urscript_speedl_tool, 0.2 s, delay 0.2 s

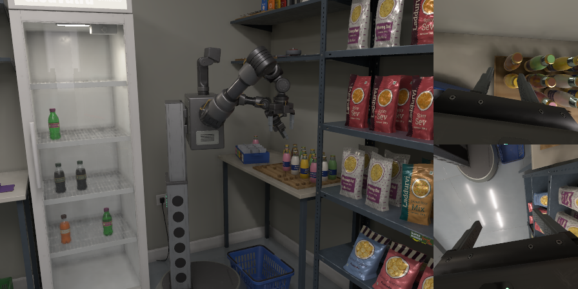R 311 296 1872, -1 100 0, 91 1 42, 110. L 478 492 2689, 51 85 12, 22 0 -97, 52. Base. Camera 1499, 0 20 98, 100 2 0

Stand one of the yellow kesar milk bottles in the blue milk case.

speedl(in_tool([0.000, 0.000, 0.000, 0.00, 0.00, 0.00]), a=5) # right
rq_move(0) # right
speedl(in_tool([-0.006, 0.021, 0.011, -0.03, 0.03, 0.04]), a=5) # left
rq_move(135) # left
set_base([0.000, 0.000, 0.00])
